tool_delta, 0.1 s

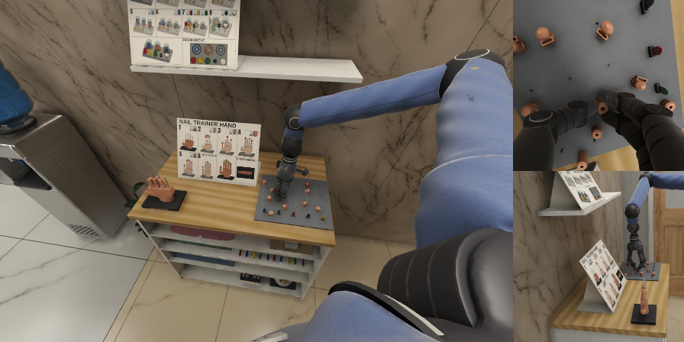R 124 700 601, -3 100 -6, -50 -7 -86, 4, tips 0 -13 176, 15 13 178, -15 15 178. Head -26 43. Camera 745, 0 69 72, 100 0 0

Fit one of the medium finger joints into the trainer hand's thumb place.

R500500493500500500496t500506497i500495499m500495498 E501500
